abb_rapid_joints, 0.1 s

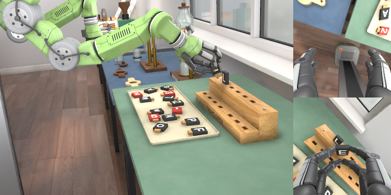R joints 24 -12 42 81 43 -79 48, 616 -348 165, 75 2 -66, 43 -77 47, 30, tips 18 -22 147, 18 25 147, -18 6 142, -18 -6 142. L joints -4 -54 75 93 126 144 -137, 346 169 147, 6 -5 -100, 10 -99 5, 126, tips 18 74 147, 18 -74 147, -18 -74 147, -18 74 147. Torso joints 760. Base. Camera -14 -1406 460, 33 89 -31, 93 -36 -8
T_ROB_R: MoveAbsJ [24.1,-12.0,42.3,80.7,43.2,-78.7,47.8], vmax, fine, tool0;
T_ROB_R: g_MoveTo 30.4;
T_ROB_R: Set_thumb [18.1,-21.7,146.8];
T_ROB_R: Set_index [18.4,24.8,146.7];
T_ROB_R: Set_middle [-18.4,6.3,142.0];
T_ROB_R: Set_ring [-18.4,-6.4,142.0];
T_ROB_L: MoveAbsJ [-3.8,-54.2,75.5,93.2,125.7,144.0,-136.5], vmax, fine, tool0;
T_ROB_L: g_MoveTo 126.1;
T_ROB_L: Set_thumb [18.4,74.0,146.6];
T_ROB_L: Set_index [18.4,-74.1,146.5];
T_ROB_L: Set_middle [-18.4,-74.1,146.5];
T_ROB_L: Set_ring [-18.4,74.1,146.5];
Set_torso [760.2];
Set_base [0.0,0.0,0.0];

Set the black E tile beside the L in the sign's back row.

T_ROB_R: MoveAbsJ [21.8,-11.0,43.1,78.1,35.6,-72.6,67.8], vmax, fine, tool0;
T_ROB_R: g_MoveTo 15.8;
T_ROB_R: Set_thumb [18.1,-7.2,141.9];
T_ROB_R: Set_index [18.4,3.7,139.8];
T_ROB_R: Set_middle [-18.4,2.2,140.6];
T_ROB_R: Set_ring [-18.4,-2.3,140.6];
T_ROB_L: MoveAbsJ [-3.8,-54.3,75.5,93.3,125.7,144.0,-136.5], vmax, fine, tool0;
Set_base [0.1,0.0,0.0];
